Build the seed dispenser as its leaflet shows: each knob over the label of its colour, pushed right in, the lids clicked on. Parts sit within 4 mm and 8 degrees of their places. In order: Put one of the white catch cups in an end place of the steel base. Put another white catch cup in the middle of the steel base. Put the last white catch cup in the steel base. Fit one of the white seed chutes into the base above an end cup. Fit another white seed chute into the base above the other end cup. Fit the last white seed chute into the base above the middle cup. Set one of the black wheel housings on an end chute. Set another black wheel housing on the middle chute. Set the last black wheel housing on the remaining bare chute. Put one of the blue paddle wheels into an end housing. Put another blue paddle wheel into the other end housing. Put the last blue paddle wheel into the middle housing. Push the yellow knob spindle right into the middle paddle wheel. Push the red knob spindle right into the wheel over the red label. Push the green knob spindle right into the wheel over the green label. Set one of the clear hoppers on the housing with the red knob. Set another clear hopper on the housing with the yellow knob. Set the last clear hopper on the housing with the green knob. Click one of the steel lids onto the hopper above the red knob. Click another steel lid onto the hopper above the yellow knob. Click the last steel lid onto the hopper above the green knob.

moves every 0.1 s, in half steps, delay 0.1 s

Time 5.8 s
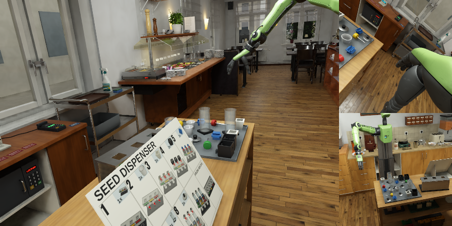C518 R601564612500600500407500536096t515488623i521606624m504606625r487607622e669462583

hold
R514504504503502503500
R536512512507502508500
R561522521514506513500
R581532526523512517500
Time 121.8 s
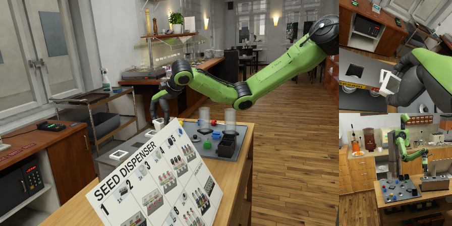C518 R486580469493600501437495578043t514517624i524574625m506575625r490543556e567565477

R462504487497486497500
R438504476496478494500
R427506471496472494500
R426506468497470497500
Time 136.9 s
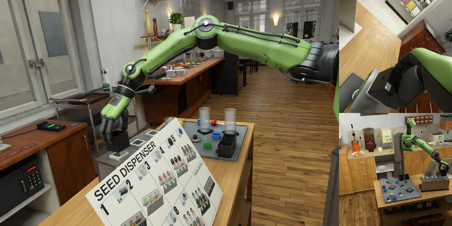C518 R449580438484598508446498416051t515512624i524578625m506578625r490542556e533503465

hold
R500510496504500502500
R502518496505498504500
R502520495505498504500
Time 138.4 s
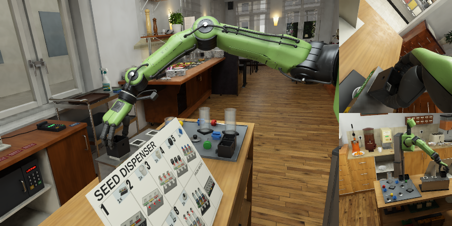C518 R449585437480597512447499415051t515512624i524579626m506578625r490543556e533504465

R501514498504500502500
R501512498504500502500
hold
R501500498
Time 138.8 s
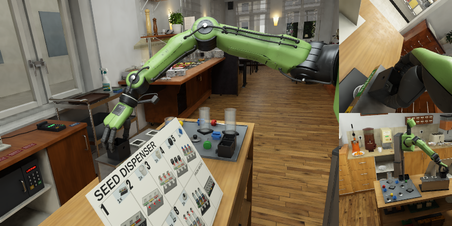C518 R449588437478597514447501415051t515512624i524578626m506578625r490543556e532504464

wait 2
Rt500512499i500495499m500493498
Rt500501500i500501500m500500501
Rt500499500i500502500m500502500
Rt500498500i500503500m500503500
Rt500497500i500504500m500504500
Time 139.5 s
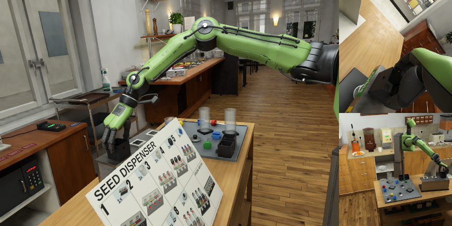C518 R449588436478597514447501415055t515510624i524580626m506580626r490543556e532504464

Rt500493500i500508500m500508500r500499502
Rt500494500i500508500m500508500r500498506
Rt500497500r500497507
Ri499502500r500498506
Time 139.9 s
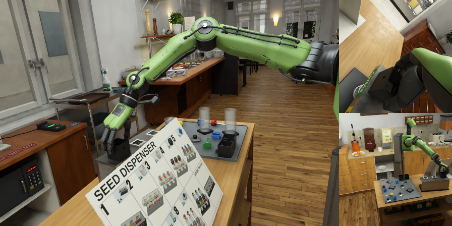C518 R449588436478597514447501415069t515504624i524589626m506588626r490541560e532504464

Rr500499504
R500494500498500499500r500500503
R500484500496498498500
R499470502495496498500
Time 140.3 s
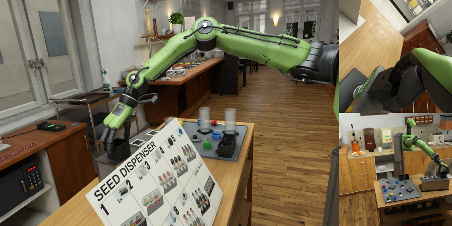C518 R449586436479597513447500415070t515504624i523590626m506589626r490540566e532504464

R499458502493494497500
R499452502493494497500
R500452500494496495500
R500466500495496496500
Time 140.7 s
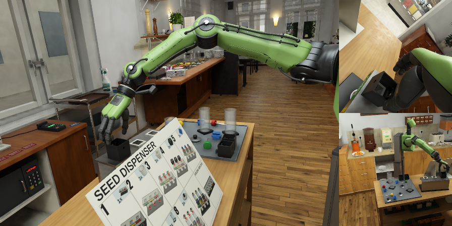C518 R449577437481598508451497413070t515504624i523590626m506589626r490540566e534502466

R500482500
hold
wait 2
R501498498
R501490498e500490500
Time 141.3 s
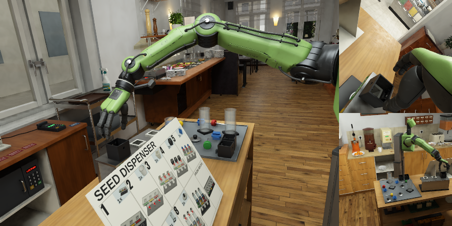C518 R449575437482598507451497413070t515504624i523590626m506589626r490540566e534502466

R500478500e500478500
R500466500e500466500
R503456499e500460500
R503446499e500452500
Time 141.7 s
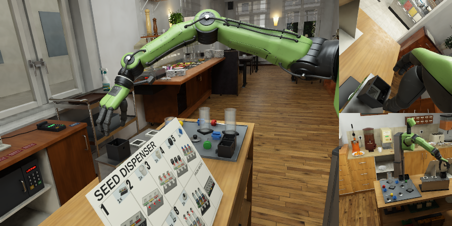C518 R449571437482598507451497413070t515504624i523590626m506589626r490540566e534498466

R502444501e500452500
R502448501e500454500
R503452499e500454500
R501454498e500454500
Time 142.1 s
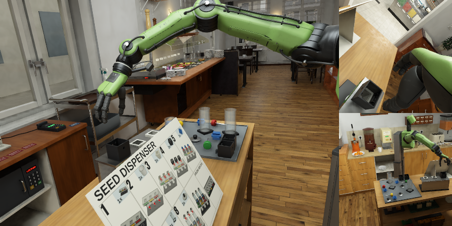C518 R449560437482598506452497412070t515504624i523590626m506589626r490540566e534487466

R501454498e500454500
R503452499e500454500
R502452501e500454500
R502454501e500454500
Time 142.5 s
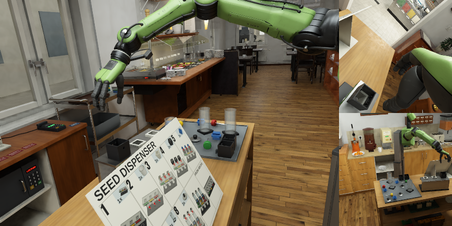C518 R449549436482598506452497412070t515504624i523590626m506589626r490540566e534475465

R502454501e500454500
R503452499e500454500
R503450499e500454500
R503450499e500454500
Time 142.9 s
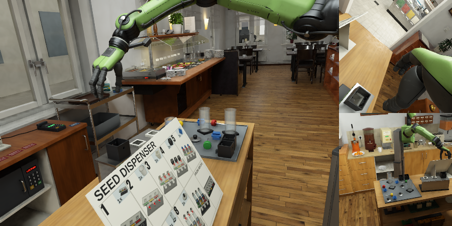C518 R449539437482598506452497412070t515504624i523590626m506589626r490540566e534465466

R502452501e500454500
R500456500e498456499
R500464500e498458499
R503476499e498468499
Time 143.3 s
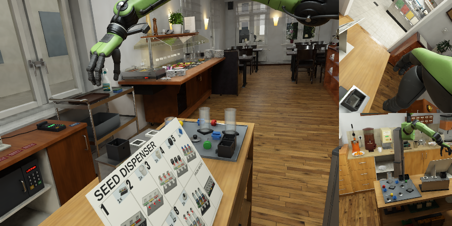C518 R449530437482598506452497413070t515504624i523590626m506589626r490540566e534457466

R501486498
R500496500
hold
hold
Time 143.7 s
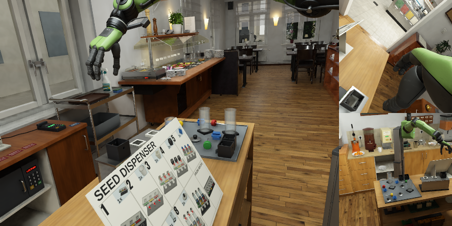C518 R450527437482598507451497413070t515504624i523590626m506589626r490540566e534453466

hold
hold
B497500495
B490500481
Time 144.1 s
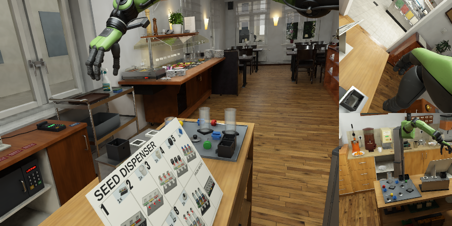C518 R450527438482598507451497413070t515504624i523590626m506589626r490540566e534453466

B481501464
R508496512 B473501452
B468501447
B467501445
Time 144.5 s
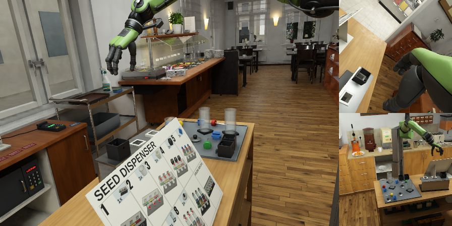C518 R465527472483598509439497421070t515504624i523590626m506589626r490540566e553454487

R502496496 B470501447
B476500457
B484500473
R493504492 B493499488
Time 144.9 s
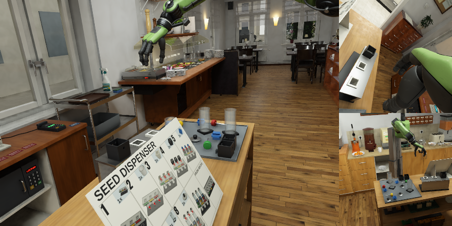C518 R484526500484598511429496430070t515504624i523590626m506589626r490540566e571454503

R491504491
R491502491
hold
hold
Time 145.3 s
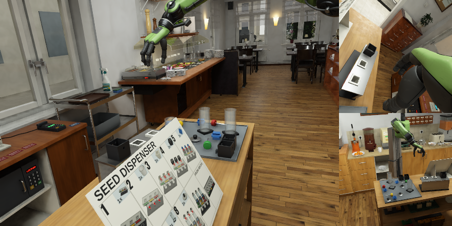C518 R484527500484598512429497430070t515504624i523590626m506589626r490540566e574453504

hold
hold
hold
hold
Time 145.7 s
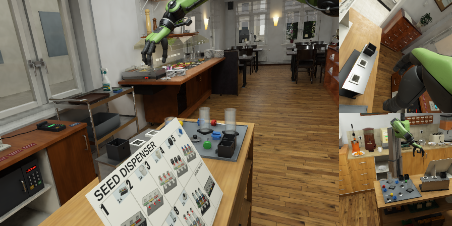C518 R485527502484598512428497430070t515504624i523590626m506589626r490540566e574453505

hold
hold
R515520500493506501500t500499500m500501500 B500500500
R529544498484512501500
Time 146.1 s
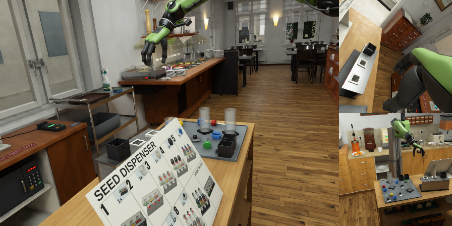C518 R485527501484598512428497431070t515504624i523590626m506589626r490540566e574453505

R545570494476520500500
R555586490470526499500
R560598484470530499500
R562598480473534501500
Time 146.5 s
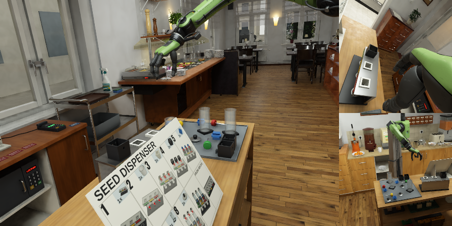C518 R496545499485599494417484447071t515504624i523590626m506590626r490540566e584463518

R566600475478536501500
R572602473480540500500
R578600474484544497500
R586594476486546496500
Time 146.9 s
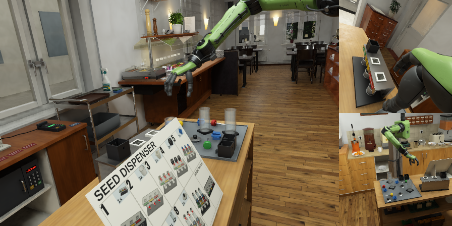C518 R511566493481597484405478476071t515504624i523590626m506590626r490540566e595480528

R594586477488548492500
R600580480489550491500
R605574482488550488500
R606566485486550487500
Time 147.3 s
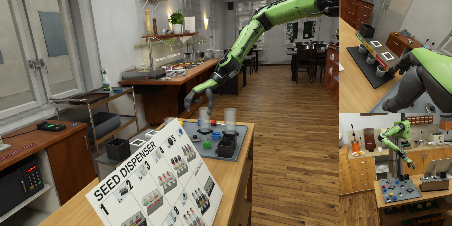C518 R528582489481597482402482508071t515504624i523590626m506590626r490540566e606493532

R601560487486548487500
R587552487488542488500
R569542490490534489500
R552530491493526490500
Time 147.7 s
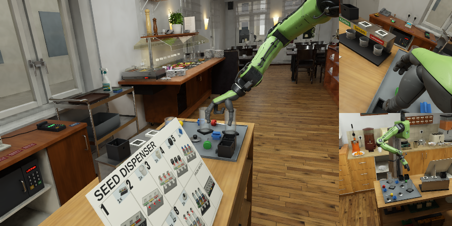C518 R549594485483596478410494543071t515504624i523590626m506590626r490540566e628517531

R528518495496514494500
hold
hold
R502500501
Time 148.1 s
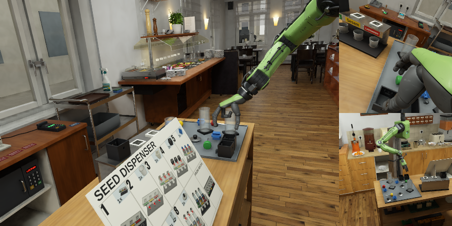C518 R553597485484596478413497549071t515504624i523590626m506590626r490540566e632520529

hold
hold
R498522505
R495546511
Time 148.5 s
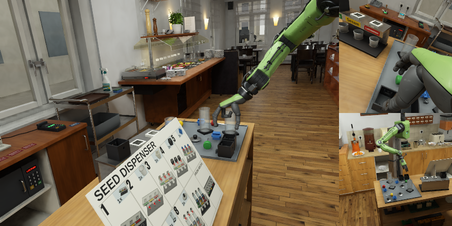C518 R553598485485596478413497549071t515504624i523590626m506590626r490540566e633521529

R497568507501502498500
R500574500
R502568492499500497500
R502552492
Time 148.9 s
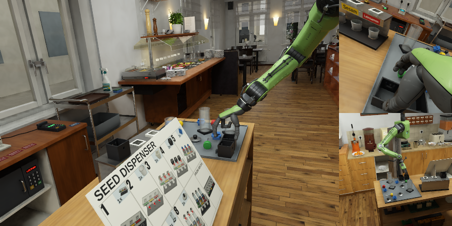C518 R553611486486596478413498549071t515504624i523590626m506590626r490540566e640534521

R500538496501498498500
R499530497
R500518500
R500506500
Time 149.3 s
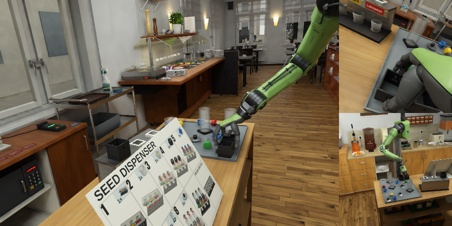C518 R553619485487597478412499548071t515504624i523590626m506590626r490540566e643542513

hold
hold
Rt500505500i500496500m500495500
hold
Rt500505500i500496500m500495500
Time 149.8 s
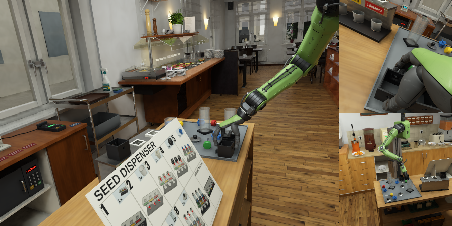C518 R553619485487597478412499548067t515506624i523588626m506588626r490540566e643543513

Rt500505500i500496500m500495500
Ri500496500m500495500
Rt500504500i500496500m500495500
Rt500504500i500495500m500495500
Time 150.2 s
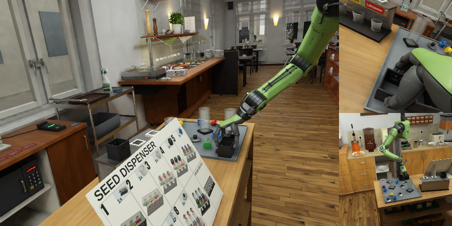C518 R553619485487597478412499548055t515511624i523582626m506581626r490540566e643543513

Rt500499500m500499500
Rt500499500i501500500
Rt500509500i500497500m500496499r500500499
Rt501519498i499494499m500491498r500500497
Rt501523496i499489498m500489497
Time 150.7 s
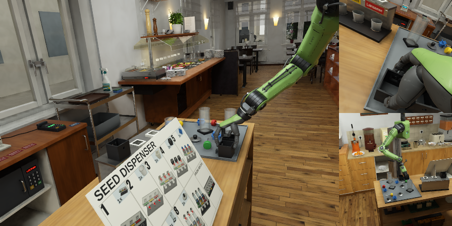C518 R553619485487597478412499548053t515512625i524580626m506580626r490540565e643543513

R500492500m500489497r500500497
R501478498t501522496i499488498m500487497r500500497
R500458500
R499438502501502503500r500500497
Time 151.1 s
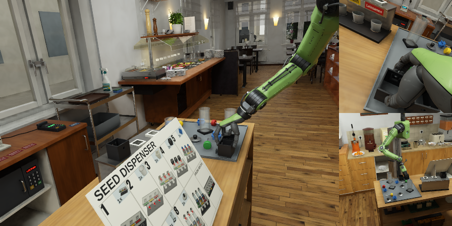C518 R553617485487597478412499548051t515513624i524579625m506579625r490540562e643542514

R499428502
R496428498498500504500r500501497
R485440493499500506500
R473452488501502507500
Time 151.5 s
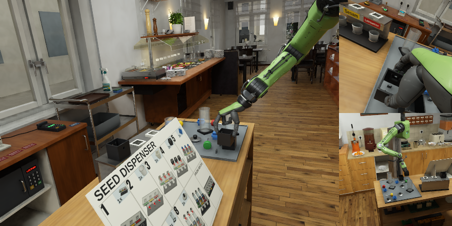C518 R552603485485596478413497549051t515513624i523579625m506579625r490541558e637529524

R454462481499506511500r500501499
R435466474500508513500
R415472465500512513500
R398474458499512511500r500501499
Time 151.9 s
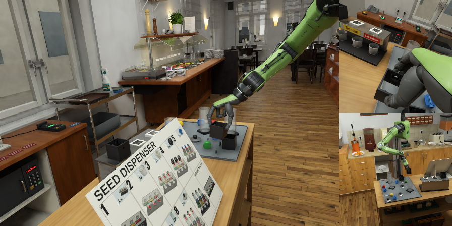C518 R541594481476595480416490553051t515513624i523579625m506579625r490542557e632537519

R386476450499512506500
R385474448500510500500
R385474443500506496500
R387472444500502491500
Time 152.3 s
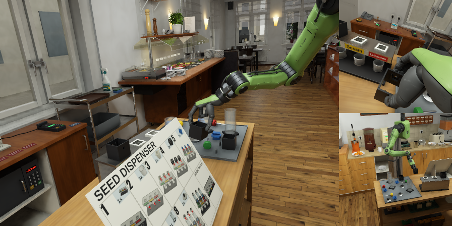C518 R518589471472594482421488560051t515513624i523579625m506579625r490543556e616555495

R390468443501498489500
R392466444500494487500
R396470453501492489500
R404474465500492491500
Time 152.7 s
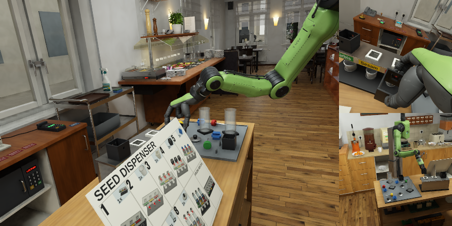C518 R498584460479596481419494558051t515513624i523579625m506579625r490543556e598556478

R409480482501494494500
R410486499500496496500
R417494508
R423496513499498502500
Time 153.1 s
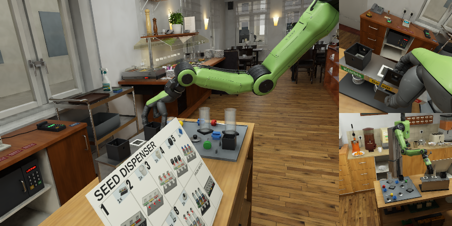C518 R479581455486597480416499555051t515513624i523579625m506579625r490543556e578546466

R437496517
R453496516
R474498512
R490498507
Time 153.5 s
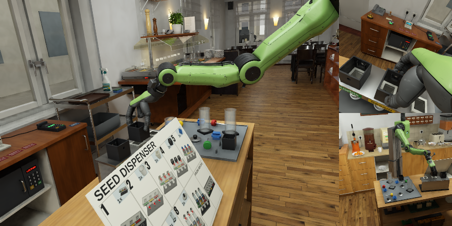C518 R464580458486597480415499553051t515513624i523579625m506579625r490543556e566533461

hold
hold
hold
R498508504500500500500
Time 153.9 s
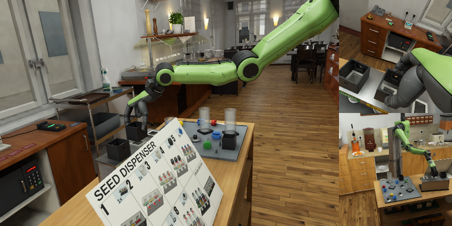C518 R464580458486597480416499554051t515513624i523579625m506579625r490543556e566533461

R497516503
R497518503
R499514502
R502508501
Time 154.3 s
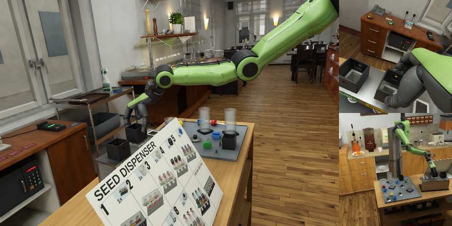C518 R463583459486597479415499553051t515513624i523579625m506579625r490543556e565532461

hold
hold
R500500500
hold
hold
